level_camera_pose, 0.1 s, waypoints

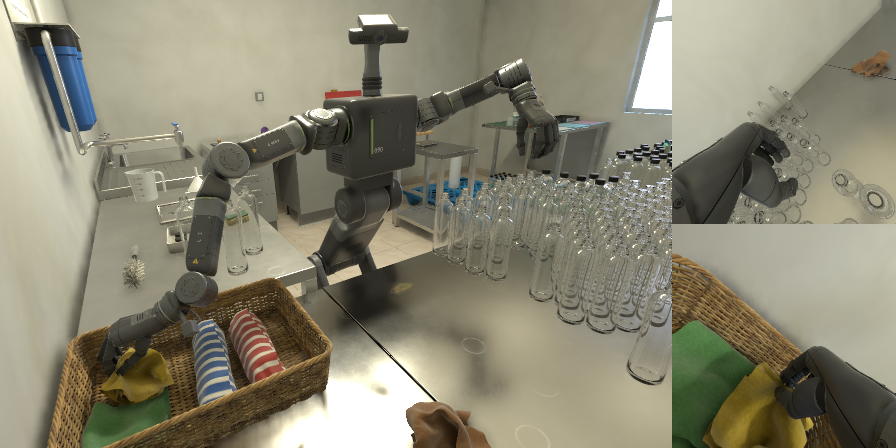R -470 540 570, -41 90 -14, -80 -42 -43, 0, tips 18 45 122, 21 60 126, 4 56 126, -12 51 122, -27 53 109. L 520 211 979, 0 100 0, -33 0 94, 31, tips 15 -24 124, 21 -70 125, 4 -70 125, -12 -71 121, -27 -72 110. Base. Camera 604, -2 38 93, 100 4 0
R382635392459590486420458457000t500500500i500500500m500500500r500500500l500500500 L630553495500600500467500594031t500500500i500500500m500500500r500500500l500500500 B500500500

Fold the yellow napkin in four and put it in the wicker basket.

R381636392458590486421457456000t501522489i499481492m500492495r500499500l500501500 Li500501500m500501500
